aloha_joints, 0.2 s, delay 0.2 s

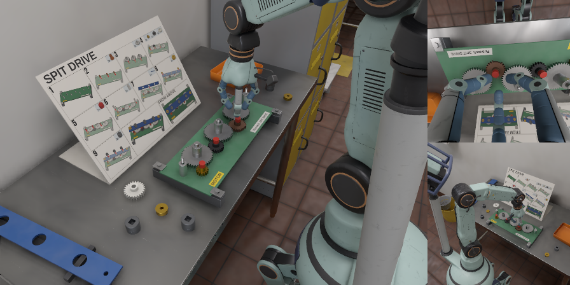R joints 22 -7 119 6 57 -81, 314 -124 972, 0 1 -100, 56 83 1, 30, tips 0 -23 147, 20 11 146, -20 12 146. Torso joints 164. Base. Camera 9 547 1499, 36 -65 -67, -87 -50 1
[0.392, -0.115, 2.084, 0.096, 0.996, -1.417, 0.21, 0.000, -0.023, 0.147, 0.020, 0.011, 0.146, -0.020, 0.012, 0.146, 0.164, 0.000, 0.000, 0.000]

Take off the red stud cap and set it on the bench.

[0.409, -0.096, 2.093, 0.095, 0.976, -1.498, 0.21, 0.000, -0.023, 0.147, 0.021, 0.011, 0.146, -0.020, 0.012, 0.147, 0.164, 0.000, 0.000, 0.000]
